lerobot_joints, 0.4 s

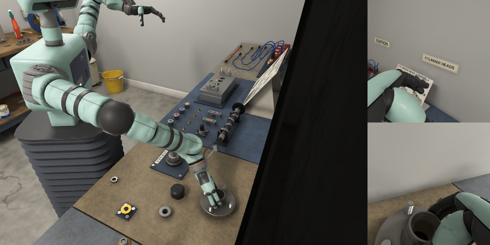R joints 81 53 -114 74 -147 72 -37, 599 -407 43, 46 0 -89, 0 -100 0, 48, tips 13 9 105, 18 69 105, 2 69 105. L joints 9 122 34 139 -116 50 -58, 377 157 499, 44 -73 -52, -89 -45 -11, 81, tips 13 10 103, 18 -89 104, 3 -89 105. Torso joints 315. Base. Camera 458 -918 727, 4 82 -58, 100 -5 0
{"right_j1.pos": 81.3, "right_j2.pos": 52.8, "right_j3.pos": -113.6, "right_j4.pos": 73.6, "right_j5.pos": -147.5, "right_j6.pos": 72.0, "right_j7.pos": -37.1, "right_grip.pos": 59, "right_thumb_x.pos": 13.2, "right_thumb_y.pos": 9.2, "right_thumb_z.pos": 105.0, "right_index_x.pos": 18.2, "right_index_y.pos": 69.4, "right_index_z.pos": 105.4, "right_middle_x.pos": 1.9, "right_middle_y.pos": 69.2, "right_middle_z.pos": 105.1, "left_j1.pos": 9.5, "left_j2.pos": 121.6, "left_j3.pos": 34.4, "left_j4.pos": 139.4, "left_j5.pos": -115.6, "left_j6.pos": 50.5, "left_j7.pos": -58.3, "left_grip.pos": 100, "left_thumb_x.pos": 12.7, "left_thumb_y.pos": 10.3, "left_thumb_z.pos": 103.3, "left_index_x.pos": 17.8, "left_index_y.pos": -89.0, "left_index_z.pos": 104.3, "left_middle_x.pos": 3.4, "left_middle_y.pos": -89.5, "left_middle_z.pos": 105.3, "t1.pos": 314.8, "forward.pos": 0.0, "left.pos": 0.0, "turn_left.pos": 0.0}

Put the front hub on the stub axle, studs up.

{"right_j1.pos": 81.8, "right_j2.pos": 53.2, "right_j3.pos": -113.7, "right_j4.pos": 74.3, "right_j5.pos": -147.5, "right_j6.pos": 72.4, "right_j7.pos": -37.1, "right_grip.pos": 40, "right_thumb_x.pos": 17.3, "right_thumb_y.pos": 56.2, "right_thumb_z.pos": 85.9, "right_index_x.pos": 17.1, "right_index_y.pos": 35.8, "right_index_z.pos": 95.5, "right_middle_x.pos": 4.3, "right_middle_y.pos": 49.2, "right_middle_z.pos": 100.1, "left_j1.pos": 9.6, "left_j2.pos": 121.4, "left_j3.pos": 34.3, "left_j4.pos": 139.5, "left_j5.pos": -115.5, "left_j6.pos": 50.7, "left_j7.pos": -58.5, "left_grip.pos": 100, "left_thumb_x.pos": 12.7, "left_thumb_y.pos": 10.2, "left_thumb_z.pos": 103.3, "left_index_x.pos": 17.8, "left_index_y.pos": -89.0, "left_index_z.pos": 104.3, "left_middle_x.pos": 3.4, "left_middle_y.pos": -89.4, "left_middle_z.pos": 105.3, "t1.pos": 314.8, "forward.pos": 0.0, "left.pos": 0.0, "turn_left.pos": 0.0}
